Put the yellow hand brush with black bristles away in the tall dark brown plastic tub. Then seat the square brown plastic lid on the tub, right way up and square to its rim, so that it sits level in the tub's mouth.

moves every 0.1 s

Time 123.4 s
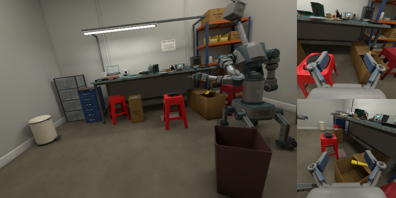C515 R764547669408507540538483591096e826594586 L630543625503507600600495497096e689549520

R501499499 L501498499500500500471
R506500503500501500500 L505502505499501501500
R515502510500503500500 L511508514497502501500
R523505514500505500500 L518514522495504502500
R530507515500507500500 L522519528494505503500
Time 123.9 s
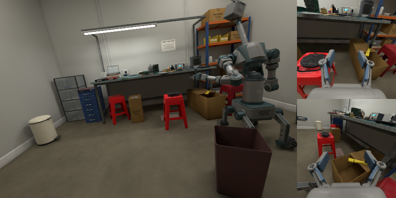C515 R770549673410507543542483589096e828593586 L635547631506512599600496494067e686549520

R535508513500508500500 L525521532493505503500
R539510510500509500500e509498486 L527522534493505503500
R542511505501510500500e507498480 L527523535492506503500
R544511500501510500500e507497475 L527524535492506503500
R544512495500511500500e504495471 L527524535492506503500
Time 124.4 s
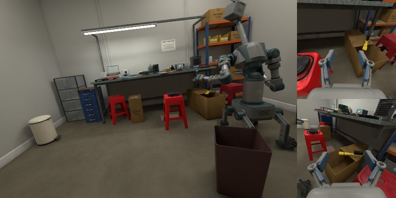C515 R794556678420507560558482580096e834592577 L650562654516526595599500483067e667544524

R543513491500512500500e500494467 L527524534491506503500e430467532
R540513487500512500500e497494466 L528524533492506503500e440482539
R537513484500511500500e493493466 L528522532493506503500e466516540
R536513482500511501500 L526521532493505504500e487541540
R536514479500512501500 L526521532492505504500e495547543
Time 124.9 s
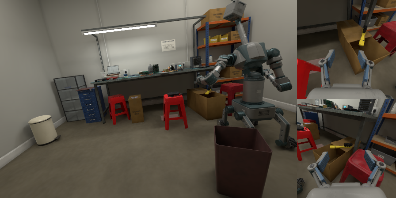C515 R815564670435507575574483565096e833588558 L664575673525540588596503472067e643546543

R537516477500513500500 L528523532492506504500e495541547
R536515477501513500500 L530523531492506504500e496535549
R532514478500512500500 L532523530491505504500e498532551
R528511481500510500500 L533522529492506503500
R522508486500508500500 L533523529492506503500
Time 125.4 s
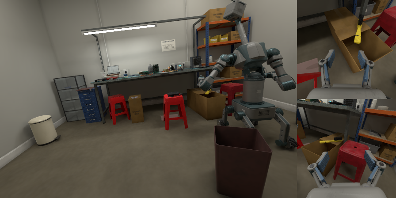C515 R833572659452507588586483548096e823582542 L681589691531554578592503461067e642564569

R515506490500505500500 L534523529492506504500
R508503494500503500500 L534523529492506504500
R503500497 L533523529492506503500
L533523529492506503500
L534522529492506503500
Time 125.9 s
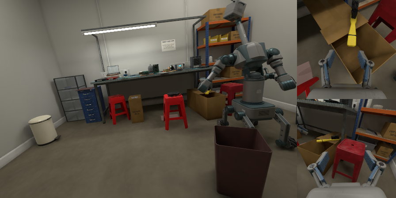C515 R836573657456507589588482545096e821580540 L698601706535566567587503452067e648575596

L532520527493505503500
L528518523494504502500
L522514518495504502500
L515508512496503502500
L509503507
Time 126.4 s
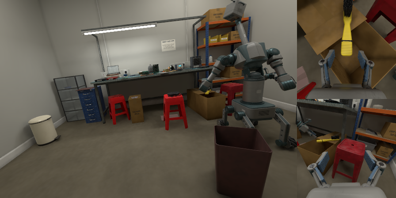C515 R836573657456507589588482545096e821580540 L712611718537574556583500444067e658580614

hold
L501499500
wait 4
R501498499 L500497499
hold
hold
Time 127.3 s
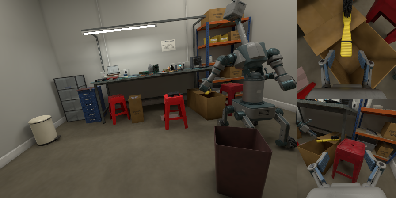C515 R836573657456507589588482545096e821580540 L712611719537574556583500445067e659580615

hold
L505507506
L509516513
L512522517
L513523517
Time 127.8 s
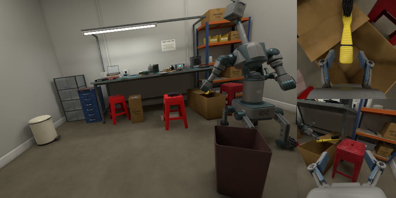C515 R836573657456507589588482545096e821580540 L716619725537574556583500444067e664581619

L511520516
L509515513
L506510508
L503506505
L502502502
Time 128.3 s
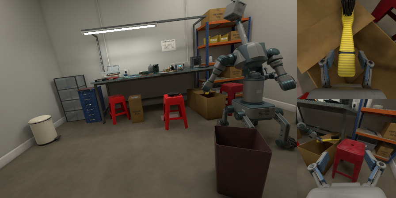C515 R836573657456507589588482545096e821580540 L720627730537574556583500444067e671582625

hold
hold
L500498499500500500460
L500498499500500500460
L500498500500500500460
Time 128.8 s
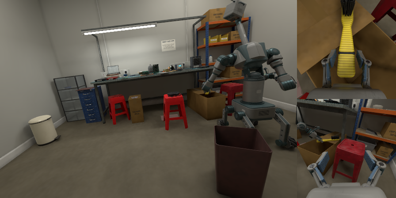C515 R836573657456507589588482545096e821580540 L720627730537574556583500444050e671582625

L499498500500500500460
L500499500500500500460
L500499499500499500490
L500499499500499500490
L500498499500500500490
hold
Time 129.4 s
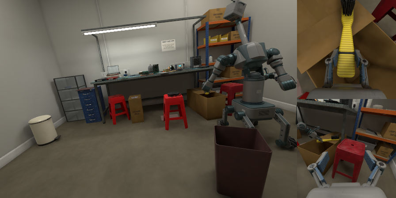C515 R836573657456507589588482545096e821580540 L720627730537575556583500445045e671582625

L500499500
hold
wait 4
L500490499
L499481498
L497471495500499499500
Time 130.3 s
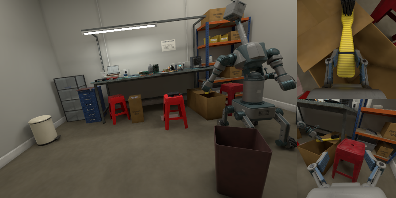C515 R836573657456507589588483545096e821580540 L720625730536575555583500445045e670582625

L494465491500498499500
L492460487499497500500
L491456483497495501500
L495455479496494501500
L501455477496494501500e499499501
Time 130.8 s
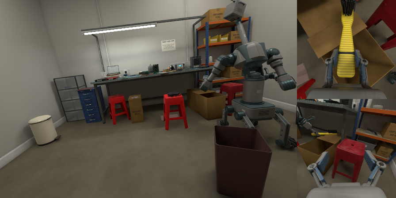C515 R836573657456507589588482545096e821580540 L716602722531578555588499452045e663580623

L510458475496493502500
L518460474495492502500
L525462472494491502500e515498521
L529463472494491502500e508489530
L530464472495491502500e505481538
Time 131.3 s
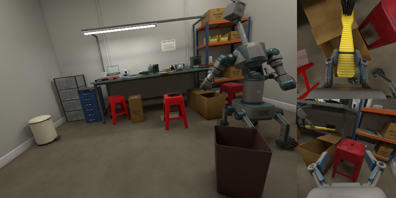C515 R836573657456507589588482545096e821580540 L725583709521584551594498465045e668578632

L529464472495491502500e508477542
L528466472494492502500e514476542
L528467474494493501500e511465546
L526469476495493501500e500446551
L522472479495493501500e497436549
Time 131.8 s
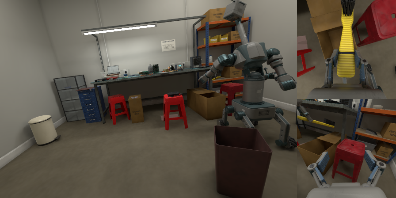C515 R836573657456507589588482545096e821580540 L742564693508589544598499483045e672559657

L515478483496494501500e500447535
L510485488497496500500e503465521
L506490493499498500500e502482511
Le501494504
hold
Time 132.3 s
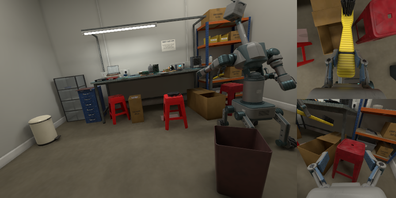C515 R836573657456507589588483545096e821580540 L747557688504591541599500489045e673542668

hold
B500500499
B498502494
B496506487
B493511478
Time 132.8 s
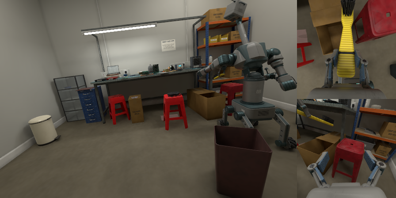C515 R838573654458507591589483542096e819580538 L750557687505591540599500486045e674542669

B491515470
B489518462
B487521455
B485525448
L499498499 B484528442
